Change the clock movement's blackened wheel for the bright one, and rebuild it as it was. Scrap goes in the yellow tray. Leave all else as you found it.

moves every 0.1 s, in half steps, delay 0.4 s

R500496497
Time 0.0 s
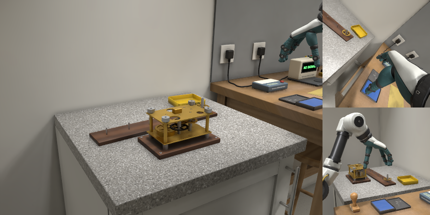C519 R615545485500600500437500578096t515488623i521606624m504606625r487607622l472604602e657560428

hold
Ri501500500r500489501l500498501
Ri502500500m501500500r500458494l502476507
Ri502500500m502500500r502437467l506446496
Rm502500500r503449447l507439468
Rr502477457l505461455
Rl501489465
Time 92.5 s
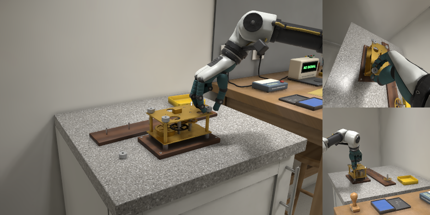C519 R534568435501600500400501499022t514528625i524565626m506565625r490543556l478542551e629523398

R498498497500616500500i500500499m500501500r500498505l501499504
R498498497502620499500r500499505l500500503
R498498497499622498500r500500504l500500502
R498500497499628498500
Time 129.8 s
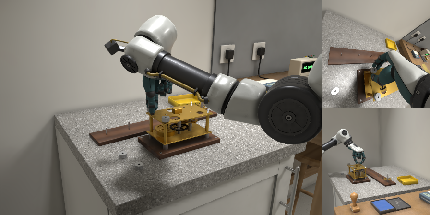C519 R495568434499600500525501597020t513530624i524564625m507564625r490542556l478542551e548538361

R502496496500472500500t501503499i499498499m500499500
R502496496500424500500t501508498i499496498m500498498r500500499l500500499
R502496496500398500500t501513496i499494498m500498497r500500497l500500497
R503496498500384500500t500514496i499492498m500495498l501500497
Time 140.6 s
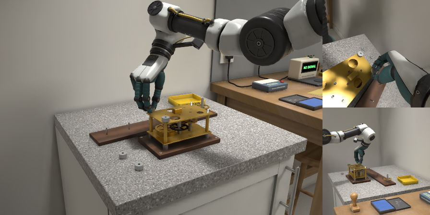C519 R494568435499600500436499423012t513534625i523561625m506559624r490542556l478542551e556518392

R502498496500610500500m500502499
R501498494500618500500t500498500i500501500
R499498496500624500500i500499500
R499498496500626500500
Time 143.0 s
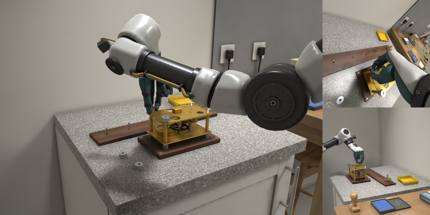C519 R495568434500600499514501599012t516534624i525562626m506559625r490540563l479539557e554543361

R500496497498372501500t501510497i498491497r500501497l500501498
R500496497498372501500
R502496496498374501500
R502496496498376501500r500501499l500501498
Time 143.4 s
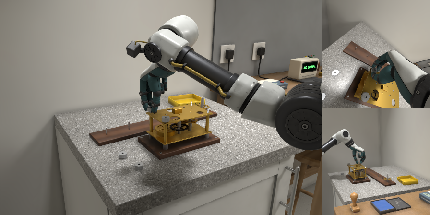C519 R495568434500600500436500577012t515534624i524562626m506559625r490540560l479540554e569547369

R502494496498384501500
R501494494498394501500
R502494496497404500500r499501499
R502494496497416500500
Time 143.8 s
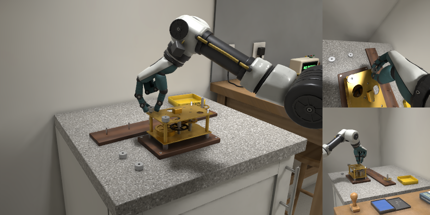C519 R495568434501600501400501505012t514534624i524561626m506559625r490541557l479541552e574539384

R501494494498432501500
R502490493498458501500
R502486493t502509498i499493498m501497499r500501499
R504480495t503511497i499493498
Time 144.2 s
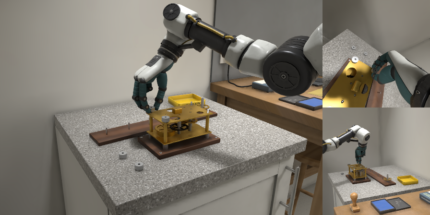C519 R495568435501600500420501440012t514534624i524561626m506559625r490542556l478541551e560524391

R504478495t503512497m500497499
R502482496
R502490496t502510497
hold
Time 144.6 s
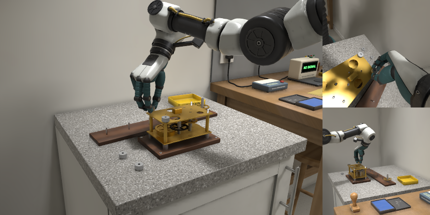C519 R495567434500600499437499422013t514533624i524560626m506559625r490543556l478541551e555516393

Ri498492497
hold
R502490493502504499500
R505482484502512499500t501511497
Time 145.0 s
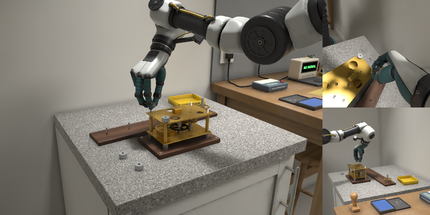C519 R495564434500600499437499422012t515533624i524561626m506559625r490543556l478541551e555517393

R509480471501522502500
R513486458501532502500
R515492449500538500500
R515496447500540500500
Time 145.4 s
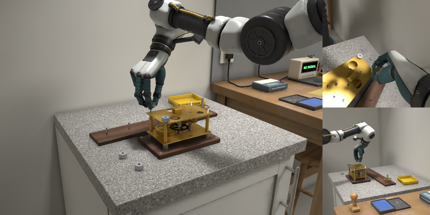C519 R495564434501600500436500423012t515533624i524561626m506559625r490543556l478541551e557519392

R514496448500540500500
R514496448500540500500
R512496449500540500500
R512498449500540500500
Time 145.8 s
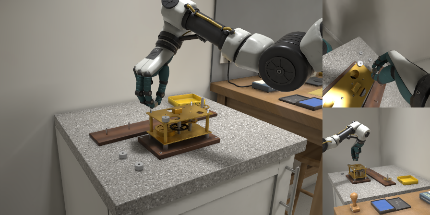C519 R497562427500600500421500439012t515533624i524561626m506559625r490543556l478541551e569534388

R514498448500538500500
R514496448500540500500
R514496448500540500500
R514498448500540500500
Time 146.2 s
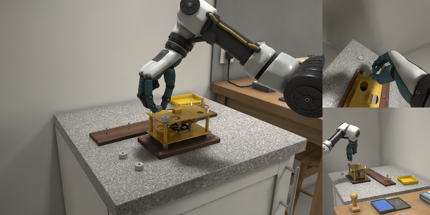C519 R500562417500600501408500462012t515533624i524561626m506559625r490543556l478541551e579543382

R514500448500540500500
R512506449500540500500
R513520450500538500500
R513540453499536498500
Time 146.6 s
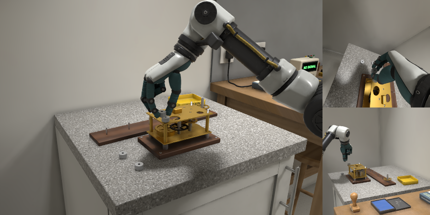C519 R502562408500600500401500487012t515533624i524561626m506559625r490543556l478541551e584551371

R511564462499530498500
R505584476502518499500
R502594489
R500588497
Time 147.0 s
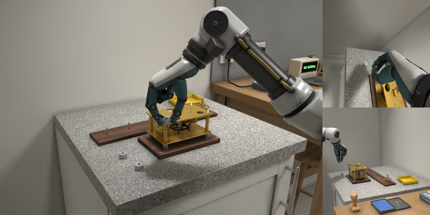C519 R505565399500600500401500513012t515533624i524561626m506559625r490543556l478541551e583557354

R502570499500500500500
R500550497
R499530496t501506499i499496499m500499500
R498514497t500501500i500499500m500499500
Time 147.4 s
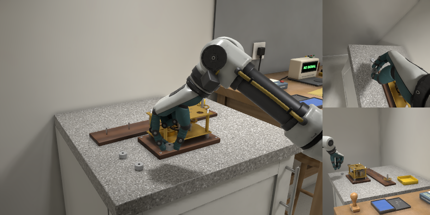C519 R506581395501600500403500524012t515533624i524561626m506559625r490543556l478541551e588560344

R499504498t500498500i500502500m500502500
Rt500496500i500504500m500504500
Rt500492500i500508500m500509500r500499502l500499501
Rm500508500r500497503l501498505
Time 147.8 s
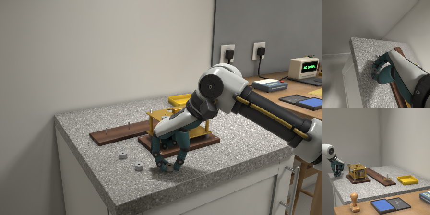C519 R506590395500600500403500524013t514532625i524561626m506559625r490543556l478541551e590561343

Rt501496499r500498506l500499504
Rr500499504l500499503
Rt501500500i499500500l501499504
R497500500r500500502l501499504
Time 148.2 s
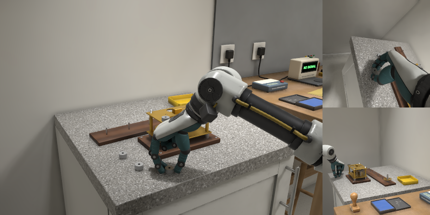C519 R506591395500600500403500524025t514527625i524567626m506565625r490542557l478541551e590561343

Rr500500502l501500504
Rr500500502l500500502
Rr500500502
Rr500500502
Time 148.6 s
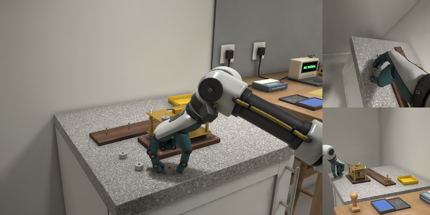C519 R506591395500600500403500524030t515524624i524569626m506569625r490541561l479539557e590561343

Ri500500499r500500502
R499496498
R499474498
R499446498t499501499
R499416498t499500500i500500501
R500404500500504500500
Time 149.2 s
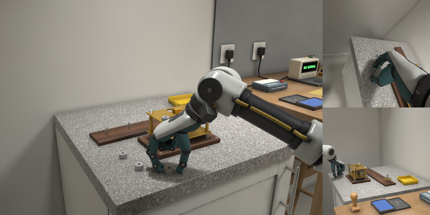C519 R506591395500600500403500524030t515524625i523568625m506569625r490540565l478539559e589561343

R499402508500526500500
R497410520500554500500t500501500i500499500
R495432531499582498500t501506499i500497499m500498500
R496456538499598498500t500502500i500498500
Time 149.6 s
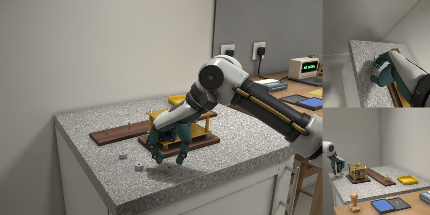C519 R506580395500600500403500524029t515525624i523569625m506569625r490540566l478539559e586560345

R495476541500606497500t500504499i500497499
R497484542502608499500t500499500i501500500
R497492542502608499500i500501500
R498496544502610499500
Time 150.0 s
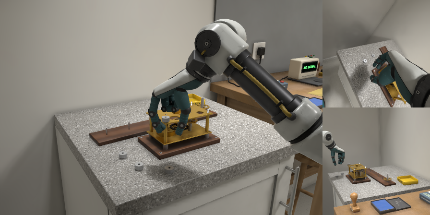C519 R506565400500600499419501559025t515527624i523567625m506568625r490540566l478539559e574557341

R497498542502610499500
R497496540502606499500
R497496537502598499500
R499496533502586499500
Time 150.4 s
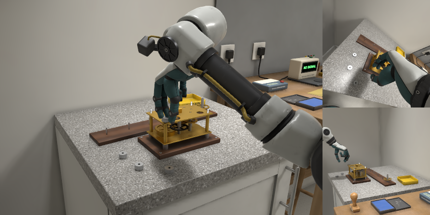C519 R505563408500600499477501597025t515527624i524566625m506567625r490540566l478539559e562552340

R500496520502554499500
hold
R502496499500504500500
hold
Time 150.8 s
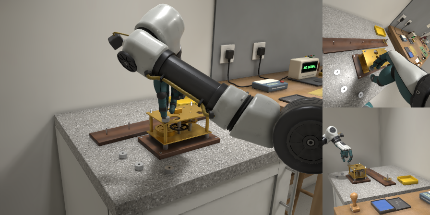C519 R504563416500600499543501590025t515527624i523567625m506567625r490540566l478539559e551544350

hold
R500508497500508500500
R500518497500514500500t500504500i500496500m500496500
R502526496502520499500
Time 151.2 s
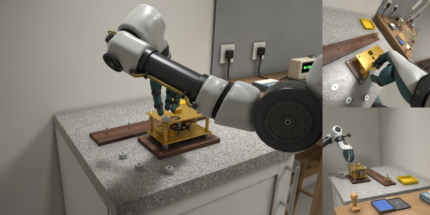C519 R504563418500600499558500582025t515527624i523567625m506567625r490540566l478539559e549542352

R502524496503520500500i500495500m500496500
R502514496t500503500i500495500m500496500
Rt500498500i500495500m500496500
Rt500498500i500499500m500496500
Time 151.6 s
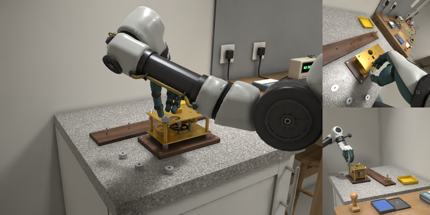C519 R504565418500600499562500578022t515529624i523565625m506565625r490540566l478539559e549542352

R500496497500500500500i500501500m500496500
Rm500496500
R499496496500488500500i500499500m501500500
R499498496500466500500t500508498i499495498m500497498r500500499
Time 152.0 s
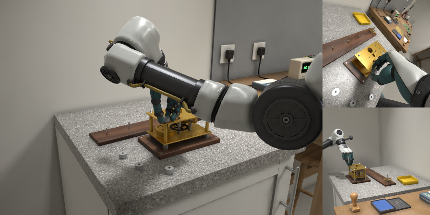C519 R504568418500600500568500573016t515530624i524561626m506560625r490540566l478539559e549542352

R499498496500434500500t501516496i499491497m500493496r500500497l501501498
R500498497498404501500t502522493i498488496m499490495
R500496497498382501500i498488496r500500497l501501497
R502496499501372502500i498487496m499490496r500500497
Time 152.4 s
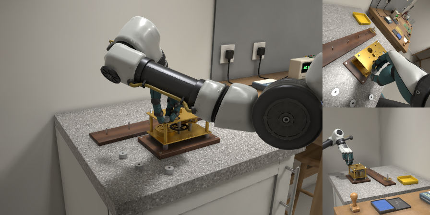C519 R504568418500600500564500576017t515529624i524561626m506559626r490540566l478539559e550543351

R500496497501374502500i498486495m500491496l500500498
R500496497501374502500r500500497l500500498
R500496497500374500500l500500498
R499496496500376500500
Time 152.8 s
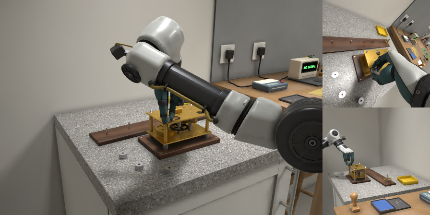C519 R505568418500600499506501600011t515533624i524561625m506557624r490540562l479540557e563552347

R499496496500382500500m500492496r500501497l500501498
R501496494500384500500
R501496494498384501500
R501498494497378500500r500501499l500501498
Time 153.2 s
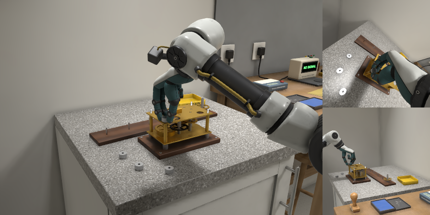C519 R505568418500600500431500572011t515533624i524560626m506556624r490540559l479540554e579555359

R502498493497376500500
R502496493497372500500
R504496495497378500500r499501499
R504496495497398500500
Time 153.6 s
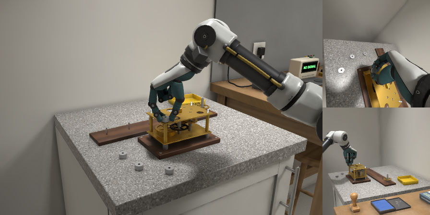C519 R504568418500600501400500504011t515533624i524560625m506557625r490541557l478541552e587548377

R505496494499430498500t502513496i498491497m499494498r500501500
R505496494499484498500t501504499i499497499m500498499r501500500
R506496495500534497500t500499500i500501500m500501500
R508498497500582497500t500498500i500504500m501504500r500499500
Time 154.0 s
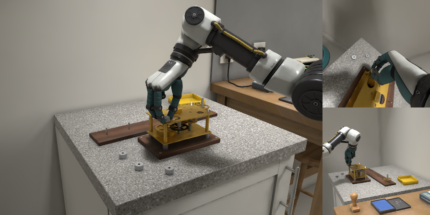C519 R504568418499600500428500431011t515533624i524560625m506557625r490542556l478542551e574538386

R508498497499612498500t501497500i500505500m500504500
R505498496499626498500
R502498496499628498500t500500499m500500499
R500500497500624500500t500501500
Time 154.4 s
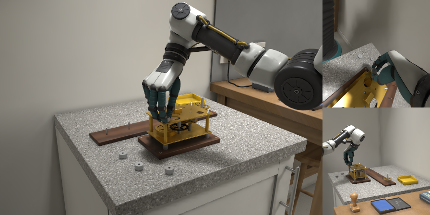C519 R504568418499600501432500427015t514531624i524561625m506558625r491543556l478542551e577540386

R499500498500622500500
R502498499500620500500m500498499
R500498497500620500500m500498499
R502498496500624497500m500498499
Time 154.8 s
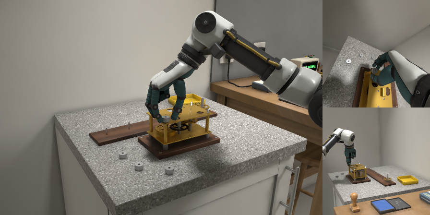C519 R505568418500600500400500497021t515529624i524565625m507563625r490542556l478542551e588550375

R500500497500626497500
R500498497500630497500
R500498497500630497500
R499496496500632497500
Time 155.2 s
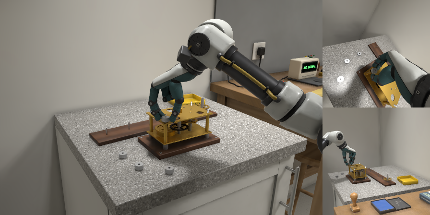C519 R504568418499600499426500568020t515530624i524565625m507562625r490542556l478542551e577555356

R498496497502630499500t500501501i500497500m499501501r500499505l501498504
R499496496503614498500t500504500i500495500m500502501r500498510l501497509
R500496497502590496500t500505500i500495500m500502501
R503494498500538497500t500506500i499494500
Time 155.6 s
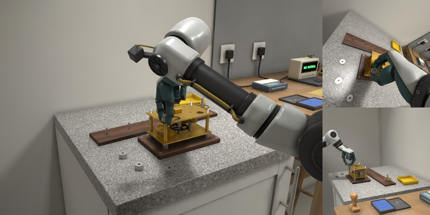C519 R505568418499600499500501600019t515530624i524565625m507561624r490542556l478542551e560550347

R503496498500484500500t501505498i499497499m500498499
R503496498500432500500t503514495i498494497m500494497r500501498l500501498
R502496496500398500500t504522491i498490496m499490496r500500497l501500497
R503496498500380500500t503522492i498489496l501500497
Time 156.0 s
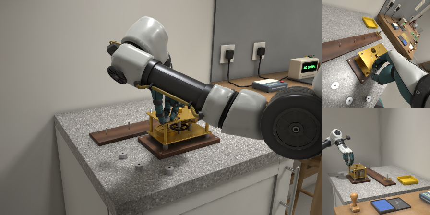C519 R504568418500600500563500578016t514532625i524561626m506563625r490540565l479539559e550542352

R503496498501374502500t501521492r500500497l501500497
R502496499501374502500i498488496r500500497
R502496499501374502500m500494498r500500497l500500498
R500494500501374502500t500520493r500500497l500500498
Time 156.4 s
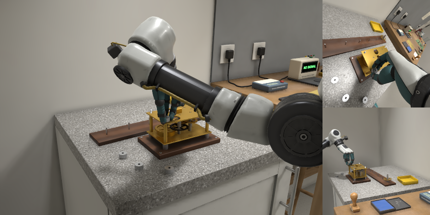C519 R504569417500600499523501597012t516534624i524561625m506560624r490540564l479539557e560550347

R500494500501378502500
R499496498500382500500r500501497l500501498
R499496498500384500500
R499496498497382500500
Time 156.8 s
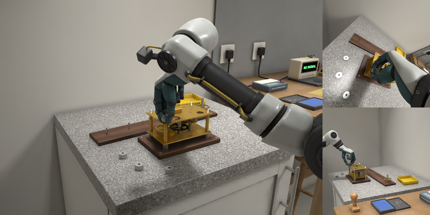C519 R505569418500600500444500583011t516535624i524561625m505559624r491540560l479539554e576555355

R500496497497380500500t500520492r499501499l500501499
R500496497497374500500
R499496498498374501500
R498494497498380501500t502519493m500492497r500501499l500501499
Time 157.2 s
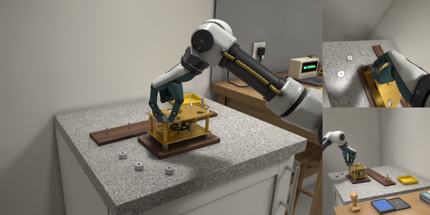C519 R505568418501600501402500520011t515535624i524561625m505559624r491541557l479540552e587550374

R499494496498402501500
R499494496498430501500
R501494494498464501500
R501494494500486500500
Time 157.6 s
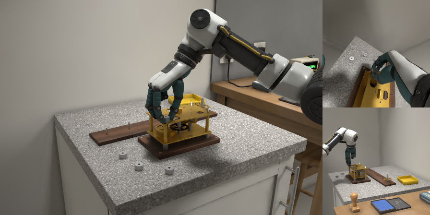C519 R505569418501600501418501442011t514535624i524561625m505560624r490541557l478541551e578540385

hold
hold
R501496494502526499500t502518494i498491497m500494497r500501500
R502496496502552499500t501507498i499496499m500498499
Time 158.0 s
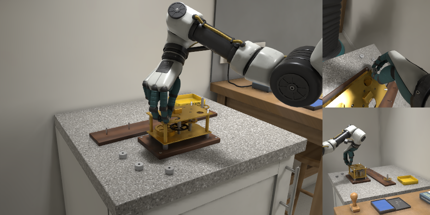C519 R504568418500600499448499415011t514534624i524560625m505559624r490542556l478542551e569535387

R502496496502588499500t500499500i500501500m500501500r500499500
R502496496500610500500t501497500i500503500m500503500r500499500
R502496496500624500500t501496500i500504500m500504500
R500496497501628502500
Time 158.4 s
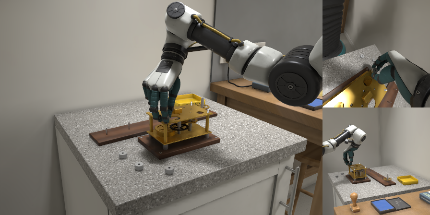C519 R504568418500600500442500419011t513534624i524560625m505559624r490543556l478542551e573537386

R499496496501626502500
R498496497501622502500m500499500r500500501l500499501
R499496498501618502500t501499500m501500500r500498503l500499503
R500498497502616499500r500499506l501497504
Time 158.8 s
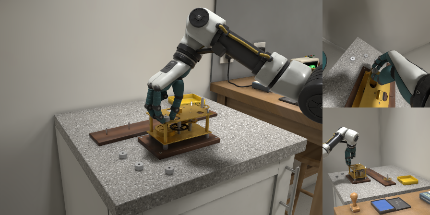C519 R505568418501600500403501475019t514530624i524564625m505564625r490542556l478542551e587547379

R500498497502620499500r500499504l501498505
R499498496500624497500m500501501r500500503
R499496496500626497500r500500502
R499496496502628496500r500500502l500500502
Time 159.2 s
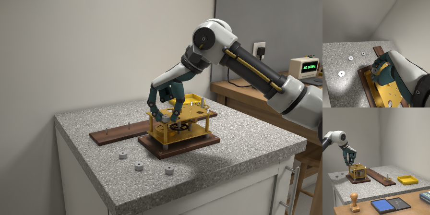C519 R504568418499600499414500552021t514529624i524565625m506564625r490541558l478541552e581555361

R499496498502626496500r500500502
R499496498502628496500t501501500i500498500m500498500r500500503l500500503
R499494498502614499500t501505500i500495500m500494500
R500494497502590499500i500495500
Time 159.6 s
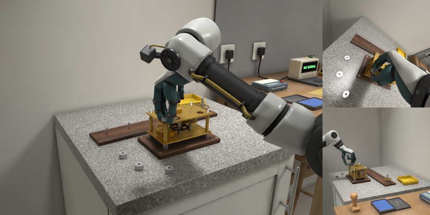C519 R505568418499600498478501598022t514528624i524565625m506565626r490540563l479539557e564553347

R500494497502542499500t500504500i500494500m500494500
R503496498502490499500t500501500i500498499m500498499
R502496496500438500500t501505498i499498499m500497498r500500499l500500499
R502498496500402500500t502510497i499496498m500496497r500500497l501500497
